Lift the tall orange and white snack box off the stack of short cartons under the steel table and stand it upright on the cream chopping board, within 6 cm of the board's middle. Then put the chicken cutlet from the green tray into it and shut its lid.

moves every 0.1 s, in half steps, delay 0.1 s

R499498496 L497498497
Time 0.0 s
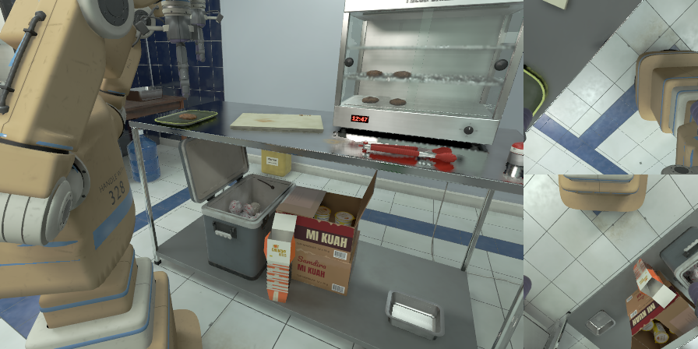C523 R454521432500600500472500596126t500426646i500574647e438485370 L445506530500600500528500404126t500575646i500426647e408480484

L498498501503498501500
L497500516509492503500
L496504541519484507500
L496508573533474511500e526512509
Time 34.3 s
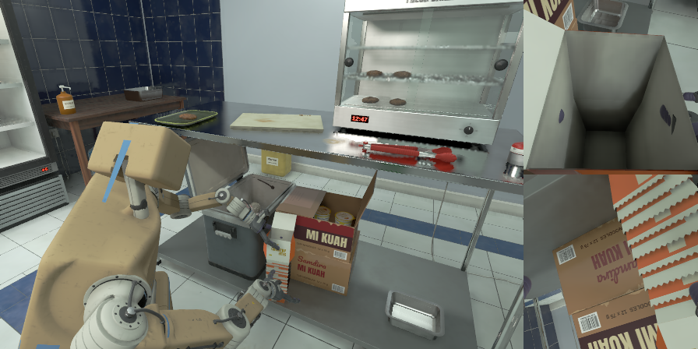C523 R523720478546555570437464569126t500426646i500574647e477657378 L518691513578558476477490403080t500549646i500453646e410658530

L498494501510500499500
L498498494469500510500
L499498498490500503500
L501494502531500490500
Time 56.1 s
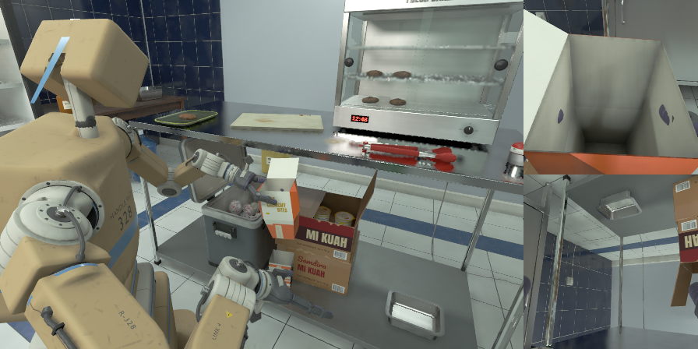C523 R527633387572555542450500587126t500425646i500574647e477588296 L512606462590532471469500405080t500548646i500452647e410616508

R498458501e495462504 L498456501e500458494
R498456501e495462504 L498454501e502456493
R497454499e494462502 L498454501e502456493
R497458499e494464502 L497458499e500460492
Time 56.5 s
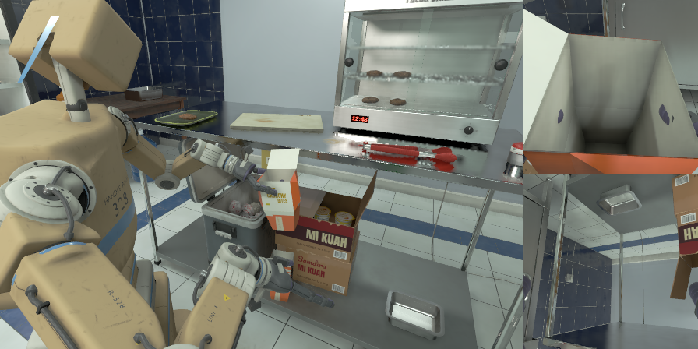C523 R527625387572555542450500587126t500425646i500574647e476580296 L512597462590532471469500405080t500548646i500452647e410607507

R498460501e495464504 L497460499e500460492
R498460501e495464504 L498460501e498458492
R498456501e494462502 L498456501e500456494
R497456499e494462502 L498456501500500500500e500456494
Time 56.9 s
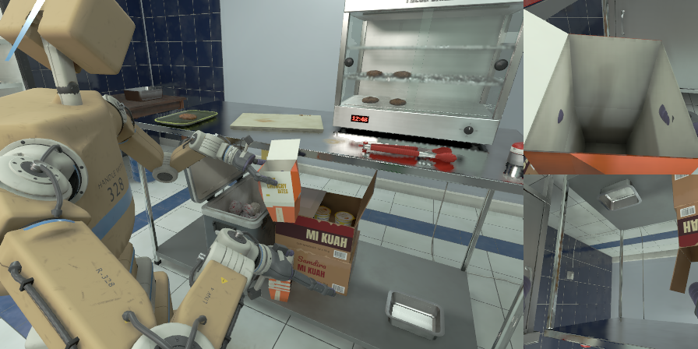C523 R526617387572555542450500587126t500425646i500574647e474572296 L512589462590532471469500405080t500548646i500452647e409599506

R497456499e495464504 L498456501e501458491
R498458501e495464504 L498456501e501458491
R498458501e495464504 L497458499e500458492
R498456501e495464504 L497456499e500458494
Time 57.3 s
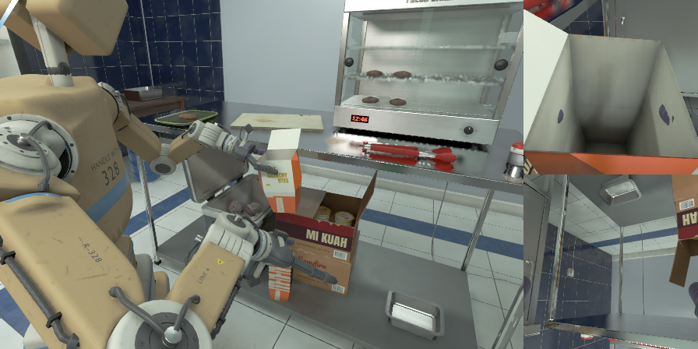C523 R526609387572555542450500587126t500425646i500574647e473564297 L512581462590532471469500405080t500548646i500452647e408591505

R498458501e495464504 L498458501e500458494
R498458501e495466504 L498458501e500460492
R497458499498500501500e495466504 L498458501e501460491
R497458499e494466502 L498458501e501460491
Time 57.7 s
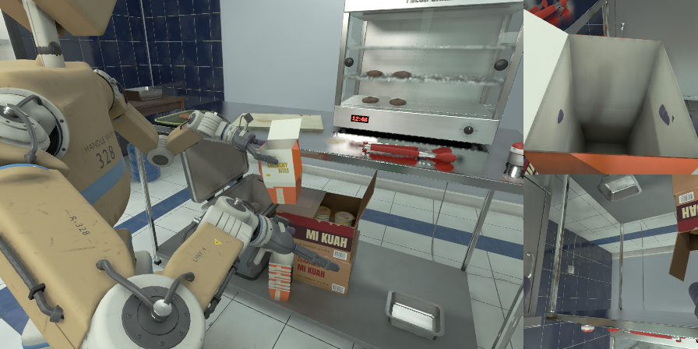C523 R526600387572555542450500587126t500425646i500574647e472557297 L512572462590532471469500405080t500548646i500452647e408582503

R498456501e492466502 L498456501e501458491
R498458501e492466502 L498458501e499460490
R498462501e492468502 L497462499501500502500e497462490
R498468501e490470501 L497468499e495464489
